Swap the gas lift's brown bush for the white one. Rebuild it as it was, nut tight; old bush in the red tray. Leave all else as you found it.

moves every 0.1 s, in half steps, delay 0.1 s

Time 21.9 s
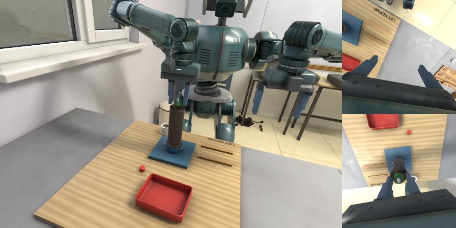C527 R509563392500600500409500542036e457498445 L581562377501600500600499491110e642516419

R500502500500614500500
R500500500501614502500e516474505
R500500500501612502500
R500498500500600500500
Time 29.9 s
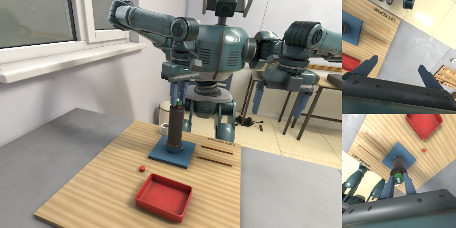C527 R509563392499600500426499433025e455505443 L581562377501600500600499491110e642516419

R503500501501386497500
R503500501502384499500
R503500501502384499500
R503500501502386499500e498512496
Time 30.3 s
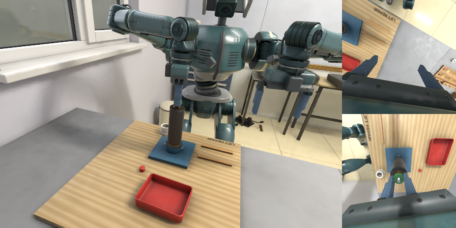C527 R509563392499600499499499400025e454508443 L581562377501600500600499492110e642516419

R504500503502386499500
R504500503502386499500
R502500504503384501500
R502500504503384501500e501508497
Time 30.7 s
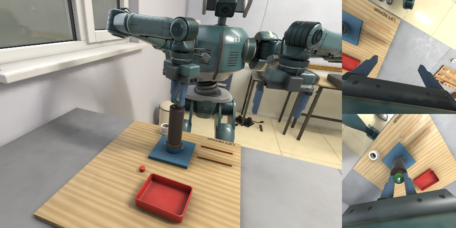C527 R509563392500600499573499432025e453511442 L581562377501600500600499491110e642516419

R502500504503384501500
R502500504503386501500
R502500504501388502500
R502500504500400500500e501504497
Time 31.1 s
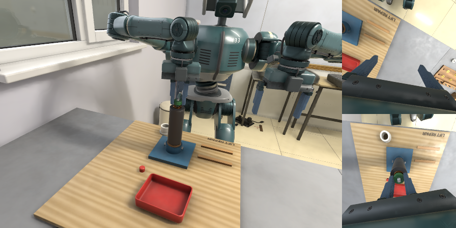C527 R509563392500600500600500509025e453513442 L581562377501600500600499491110e642516419

R502500504501420502500
R501500502501454502500
R499500503500482500500
hold
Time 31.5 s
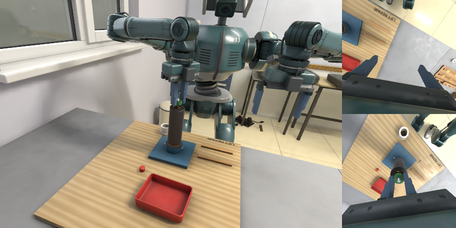C527 R509563392500600500579500561025e453514441 L581562377501600500600499491110e642516419

hold
R501500502501532502511
R501500502501564502500
R501500502500592500500
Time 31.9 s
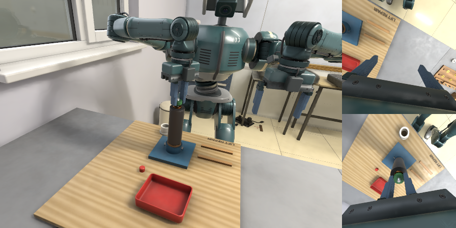C527 R509563392500600500582500557029e453514441 L581562377501600500600499491110e642516419

R498500501500606500500e500488504
R498500501500614500500
R500498500500614500500
R500500500500614500500e502484504
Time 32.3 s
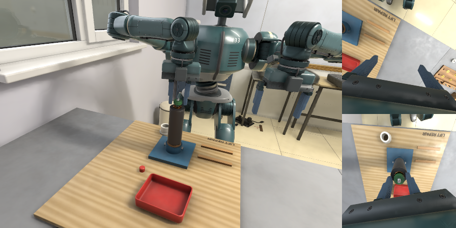C527 R509563392500600500599500487036e453512442 L581562377501600500600499492110e642516419

R500500500500614500500
R500500500498614501500
R500500500500614500500
R500500500500616500500
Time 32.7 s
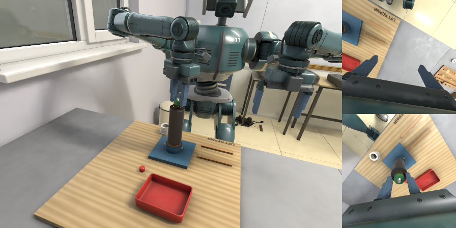C527 R509563392500600500548500413036e453509442 L581562377501600500600499491110e642516419

R500500500500616500500e505480504
R500500500498614501500
R500500500500614500500
R502500499500614500500
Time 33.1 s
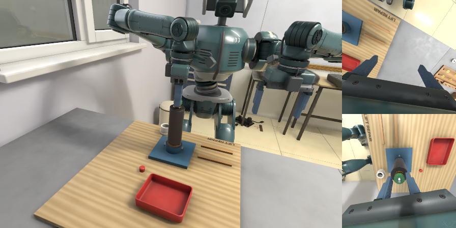C527 R509563392500600500467500406036e454506443 L581562377501600500600499491110e642516419

R500500500500614500500
R500498500500614500500e506480504
R500500500500614500500
R500500500500616500500
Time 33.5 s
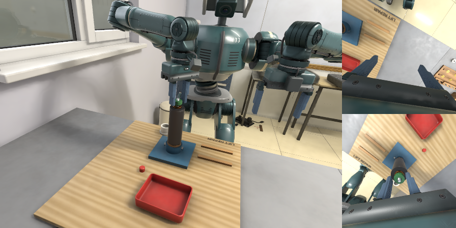C527 R509563392500600500413500451036e455504444 L581562377501600500600499491110e642516419

R500500500501614502500
R500500500501614502500e510476506
R500500500500614500500
R500500500498614501500
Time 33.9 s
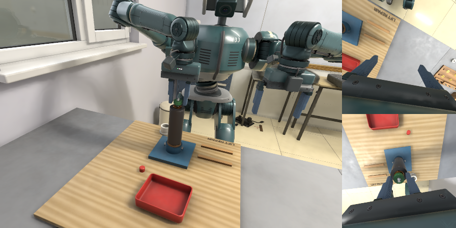C527 R509563392500600500405500532036e456500445 L581562377501600500600499491110e642516419

R500500500500616500500
R500500500500614500500
R500500500500612500500e514474506
R500498500501598502500
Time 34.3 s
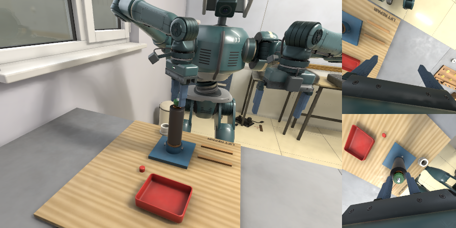C527 R509563392500600500460500592036e458496446 L581562377501600500600499491110e642516419

R500498500501574502464
R500500500500516500500
R500500500499456498500
R501500502500412500500
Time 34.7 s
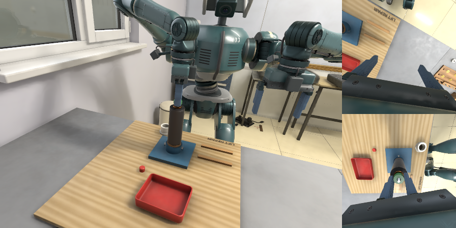C527 R509563392500600500508500600026e460492446 L581562377501600500600499491110e642516419

R501500502500394500500
R501500502500386500500
R501498502500384500500e491518496
R501498502502384499500
